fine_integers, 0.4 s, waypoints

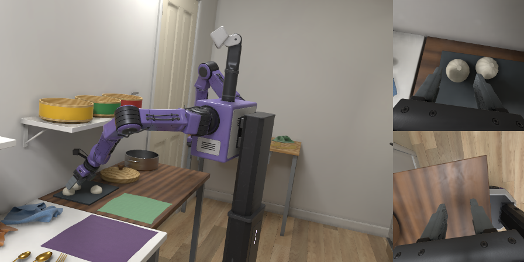R 362 -362 907, 2 -9 -100, -99 -17 0, 44. L 589 370 864, 61 8 -79, 13 -99 0, 60. Base. Camera -567 1549 1457, 43 -88 -18, -88 -45 11
36175,-36223,90744,23564,-19835,1189,4408,58893,37000,86429,-29278,-1884,-10074,6018,0,0,0

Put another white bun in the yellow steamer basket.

36207,-36241,90719,23563,-19834,1178,4408,61670,37393,82935,-29279,-1893,-10074,5718,-3,-1,0
